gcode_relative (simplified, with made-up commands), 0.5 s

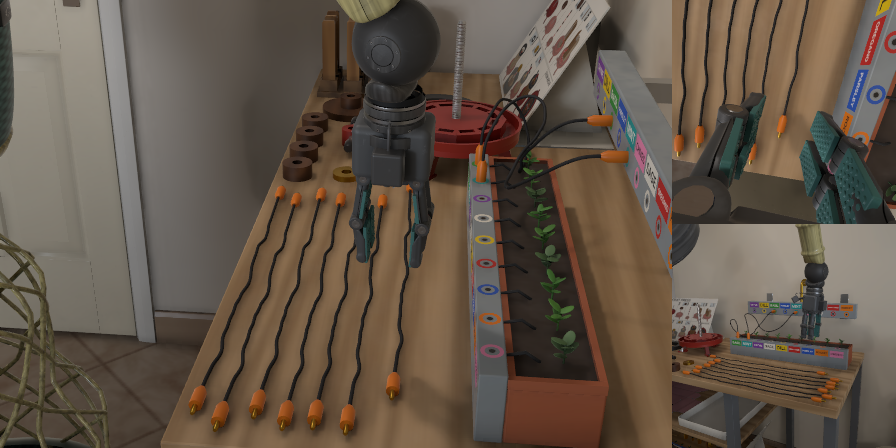R 665 -401 169, 2 8 -100, 95 -32 -1, 45. Base. Camera 494 -1295 642, 11 89 -45, 99 -12 0

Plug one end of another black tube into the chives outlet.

G91 G1 X-6.0 Y-18.9 Z-51.0 A-3.0 B1.1 C4.1 S44.9
